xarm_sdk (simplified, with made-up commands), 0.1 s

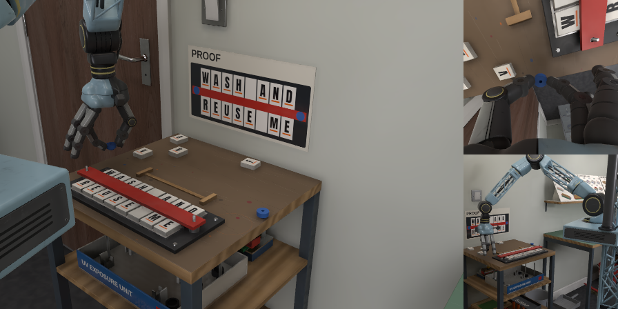R 720 240 65, 1 -1 -100, -82 57 -1, 21, tips 0 -23 175, 30 103 172, 0 21 177, -30 104 172. Base. Camera -215 -483 524, 85 34 -40, 38 -92 2
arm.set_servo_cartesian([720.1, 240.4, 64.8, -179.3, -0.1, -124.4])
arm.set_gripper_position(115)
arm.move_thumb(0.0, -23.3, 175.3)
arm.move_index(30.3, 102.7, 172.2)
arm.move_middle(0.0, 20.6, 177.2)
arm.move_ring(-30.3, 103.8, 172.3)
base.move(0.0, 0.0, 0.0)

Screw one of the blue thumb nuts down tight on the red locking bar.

arm.set_servo_cartesian([691.3, 237.1, 79.9, -179.6, -0.6, -101.9])
arm.set_gripper_position(31)
arm.move_thumb(0.0, -13.3, 172.0)
arm.move_index(30.3, 95.2, 175.6)
arm.move_middle(0.0, 5.1, 171.9)
arm.move_ring(-30.3, 99.0, 174.8)
